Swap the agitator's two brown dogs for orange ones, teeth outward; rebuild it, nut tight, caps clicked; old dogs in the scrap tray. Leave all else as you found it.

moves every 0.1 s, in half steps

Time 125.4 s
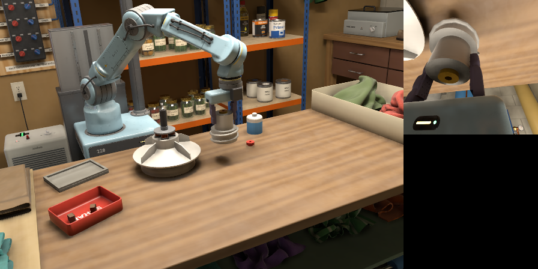C521 R519598526500600500591500542057e452526568

R473422499
R468424497
R462428497
R455430496
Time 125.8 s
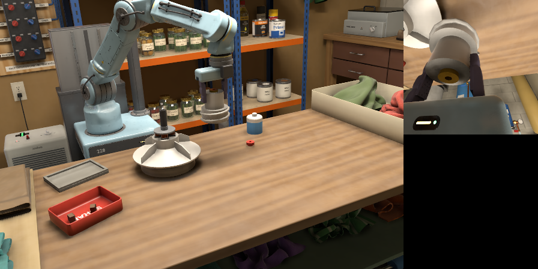C521 R512581525500600500591500542057e445518571

R450434496
R444440496
R441446495
R437448495
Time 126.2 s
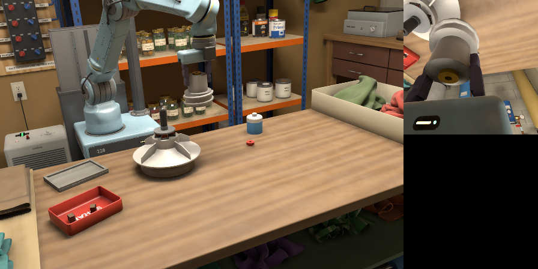C521 R500568524500600500591500542057e436510575

R432454495
R428462495
R425472493
R432484495
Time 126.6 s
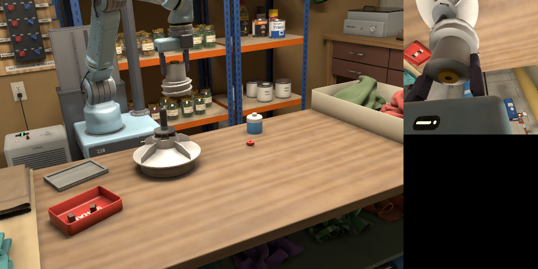C521 R485559523500600500591500542057e425503580

R441498495
R459514496
R477528497
R488542499
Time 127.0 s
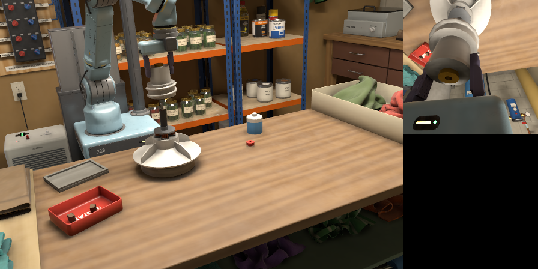C521 R475562522500600500591500542057e420500582

R496554500
R500562500
R500568500
R500564500
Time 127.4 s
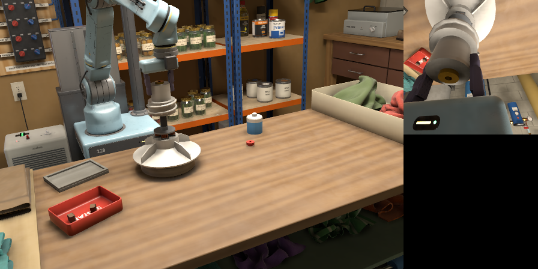C521 R475576522500600500591500542057e421502580

R500550500
R500538500
R500524500
R500512500
